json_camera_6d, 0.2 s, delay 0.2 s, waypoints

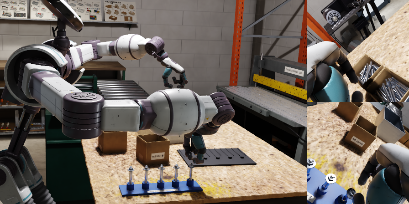R 144 214 1459, -3 98 22, -34 -21 92, 8, tips 24 38 133, 26 79 135, 9 54 92. L 114 -72 2185, -4 98 21, -100 -4 -1, 8, tips 24 -38 133, 26 -79 136, 9 -54 93. Base. Camera 615, 4 -98 -21
{"right": {"position": [0.144, 0.214, 1.459], "rotation": [-0.941, 0.041, -0.336, -0.337, -0.215, 0.917], "gripper": 0.008, "thumb": [0.024, 0.038, 0.133], "index": [0.026, 0.079, 0.135], "middle": [0.009, 0.054, 0.092]}, "left": {"position": [0.114, -0.072, 2.185], "rotation": [0.003, 0.213, -0.977, -0.999, -0.037, -0.011], "gripper": 0.008, "thumb": [0.024, -0.038, 0.133], "index": [0.026, -0.079, 0.136], "middle": [0.009, -0.054, 0.093]}, "base": [0.000, 0.000, 0.000]}

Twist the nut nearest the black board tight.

{"right": {"position": [0.138, 0.228, 1.461], "rotation": [-0.923, 0.048, -0.381, -0.382, -0.213, 0.899], "gripper": 0.009, "thumb": [0.024, 0.038, 0.133], "index": [0.026, 0.079, 0.135], "middle": [0.009, 0.054, 0.092]}, "left": {"position": [0.114, -0.073, 2.184], "rotation": [0.003, 0.214, -0.977, -0.999, -0.038, -0.011], "gripper": 0.008, "thumb": [0.024, -0.038, 0.133], "index": [0.026, -0.079, 0.136], "middle": [0.009, -0.054, 0.092]}, "base": [0.000, 0.000, 0.000]}
